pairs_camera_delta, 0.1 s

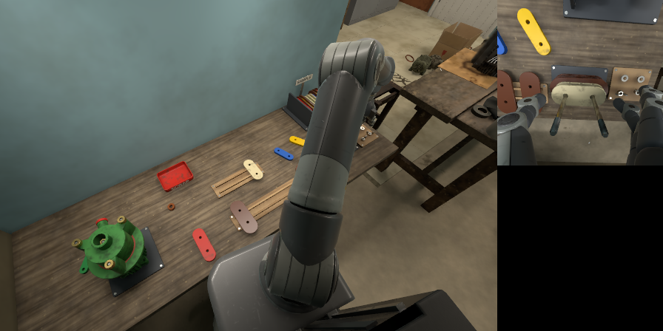R 423 -150 987, 1 57 82, 83 -46 31, 123, tips 0 -75 177, 30 108 170, 0 72 178, -30 110 169. Base. Head -23 55. Camera 853, 0 -57 -82

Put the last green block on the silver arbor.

position x=+0 y=-2 z=-2 grip=+1 thumb thumb_x=+0 thumb_y=-4 thumb_z=-1 index index_x=+0 index_y=+17 index_z=-13 middle middle_x=+0 middle_y=-5 middle_z=+0 ring ring_x=+0 ring_y=+15 ring_z=-12 | base forward=+0 left=+0 turn_left=+0.0
